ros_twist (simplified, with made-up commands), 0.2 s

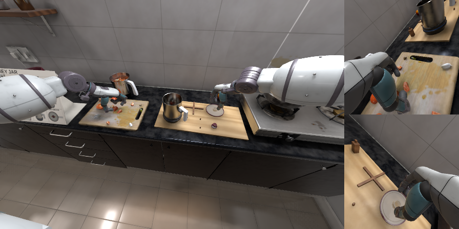R 784 -164 75, -1 0 -100, 94 35 0, 46, tips 21 25 153, 34 91 154, 9 91 155. L 664 438 55, 0 0 -100, -81 58 0, 29, tips 25 -23 134, 25 -92 135, 9 -54 92. Base. Head 10 47. Camera 214 14 545, 67 12 -73, 17 -99 0

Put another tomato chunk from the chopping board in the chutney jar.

right_twist: {linear: {x: 0.000, y: 0.000, z: 0.000}, angular: {x: 0.00, y: 0.00, z: 0.00}}
right_gripper: {position: 0.046}
right_thumb: {thumb_x: 0.000, thumb_y: 0.000, thumb_z: 0.000}
right_index: {index_x: 0.000, index_y: 0.000, index_z: 0.000}
right_middle: {middle_x: 0.000, middle_y: 0.000, middle_z: 0.000}
left_twist: {linear: {x: 0.003, y: -0.001, z: -0.099}, angular: {x: 0.00, y: 0.00, z: 0.00}}
left_gripper: {position: 0.030}
left_thumb: {thumb_x: 0.000, thumb_y: 0.000, thumb_z: 0.000}
left_index: {index_x: 0.000, index_y: 0.000, index_z: 0.000}
left_middle: {middle_x: 0.000, middle_y: 0.000, middle_z: 0.000}
cmd_vel: {linear: {x: 0.000, y: 0.000}, angular: {z: 0.00}}
head: {pan: 0.00, tilt: 0.00}
